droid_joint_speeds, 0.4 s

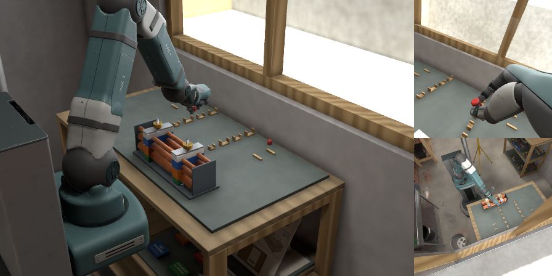R joints -31 23 123 -24 32, 542 324 191, 18 47 -86, 96 9 25, 3, tips 16 34 125, 15 60 126, 7 44 67. Torso joints 611. Base. Camera -257 -861 853, 51 72 -47, 81 -58 -1

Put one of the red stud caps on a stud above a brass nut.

[-0.25, -0.06, 0.30, -0.26, 0.82, 1.00, 0.000, 0.000, 0.000, 0.000, 0.000, 0.000, 0.000, 0.000, 0.000, 0.000, 0.000, 0.000, 0.000]
